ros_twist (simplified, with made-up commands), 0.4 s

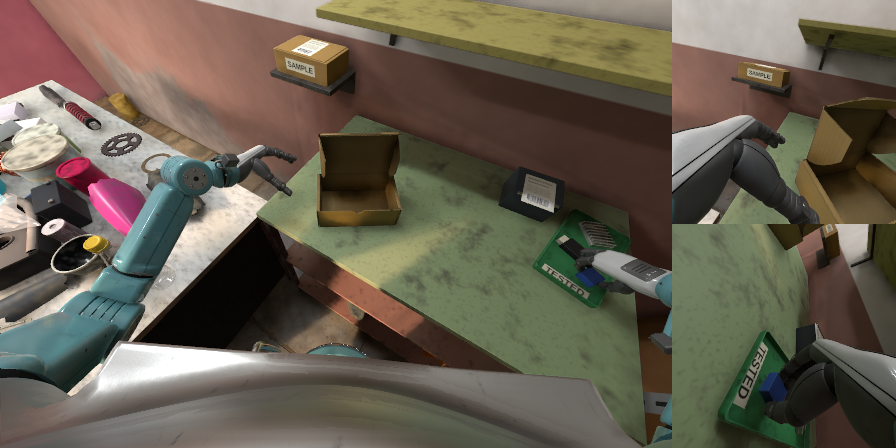R 363 -572 844, 22 -40 -89, 88 48 0, 29, tips 15 23 124, 21 67 126, 4 68 125. L 547 152 931, 10 -78 -62, -99 -11 -2, 96, tips 15 12 123, 21 -101 126, 4 -106 125. Base. Head 4 57. Camera 141 5 1340, 54 4 -84, 7 -100 0

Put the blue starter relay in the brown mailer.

right_twist: {linear: {x: -0.017, y: 0.009, z: 0.057}, angular: {x: 0.00, y: 0.00, z: 0.00}}
right_gripper: {position: 0.014}
right_thumb: {thumb_x: 0.000, thumb_y: -0.003, thumb_z: 0.001}
right_index: {index_x: 0.000, index_y: 0.002, index_z: 0.001}
right_middle: {middle_x: 0.000, middle_y: 0.000, middle_z: 0.000}
left_twist: {linear: {x: 0.000, y: 0.000, z: 0.000}, angular: {x: 0.00, y: 0.00, z: 0.00}}
left_gripper: {position: 0.096}
left_thumb: {thumb_x: 0.000, thumb_y: 0.000, thumb_z: 0.000}
left_index: {index_x: 0.000, index_y: 0.000, index_z: 0.000}
left_middle: {middle_x: 0.000, middle_y: 0.000, middle_z: 0.000}
cmd_vel: {linear: {x: 0.000, y: 0.000}, angular: {z: 0.000}}
head: {pan: 0.00, tilt: 0.00}
